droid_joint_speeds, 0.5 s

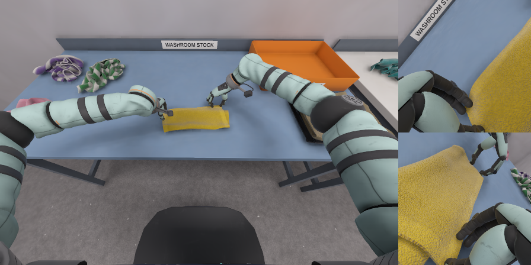R joints 83 38 -66 58 133 -76 -42, 617 -80 816, 0 0 -100, 0 100 0, 27, tips 13 20 104, 18 58 105, 3 59 105. L joints 74 58 -69 111 66 -85 101, 558 157 817, 0 0 -100, -100 0 0, 26, tips 13 -20 105, 17 -59 106, 3 -59 105. Torso joints 174. Base. Head 0 46. Camera 184 0 1274, 52 0 -85, 0 -100 0

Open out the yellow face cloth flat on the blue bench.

[0.01, -0.01, -0.06, -0.04, 0.04, 0.04, -0.05, 0.85, 0.001, 0.020, -0.004, 0.000, -0.012, -0.002, 0.003, -0.007, -0.002, -0.02, -0.02, -0.01, -0.03, -0.03, 0.03, -0.01, 0.67, 0.000, 0.000, 0.000, 0.000, 0.000, 0.000, 0.000, 0.000, 0.000, 0.001, 0.000, 0.000, 0.000, 0.00, 0.00]
